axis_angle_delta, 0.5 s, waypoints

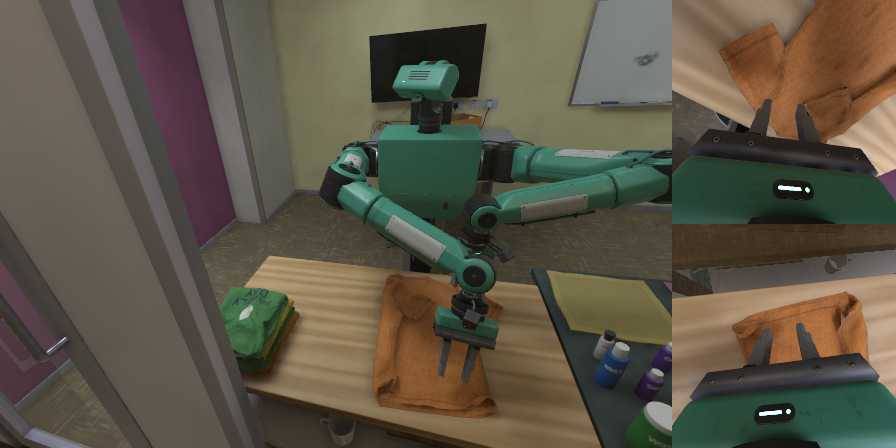R 727 89 872, 42 -13 -90, 3 -99 16, 36. L 455 118 896, 0 -11 -99, 51 -86 9, 36. Base. Camera 1184 16 1458, -83 -28 -48, -28 96 -7

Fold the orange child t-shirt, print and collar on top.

right position: -0.2 6.3 0.2; rotation: 0.92 -0.03 0.40 8.4; gripper: 4.0
left position: -0.6 7.4 0.2; rotation: 0.08 -0.10 -0.99 21.1; gripper: 4.0
base: 0.0 0.0 0.0
